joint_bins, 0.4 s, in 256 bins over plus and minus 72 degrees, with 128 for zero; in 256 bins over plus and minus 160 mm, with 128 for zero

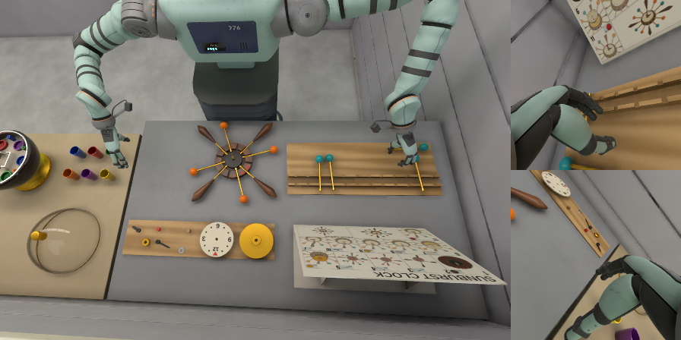R joints -9 61 12 134 72 -81 49, 379 -362 841, 0 -1 -100, 99 11 0, 81, tips 13 -10 103, 18 89 104, 3 90 105. L joints 46 113 -82 117 41 -38 116, 373 552 814, 1 -1 -100, -79 -62 0, 36, tips 13 -15 104, 20 -64 105, 5 -63 105. Torso joints 198. Base. Camera 731 146 1619, -35 -7 -93, -4 100 -6

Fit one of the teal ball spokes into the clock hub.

128 128 128 128 128 128 128 255 128 128 128 128 128 128 128 128 128 126 126 128 111 151 118 139 117 128 128 128 128 128 128 128 128 128 128 128 128 128
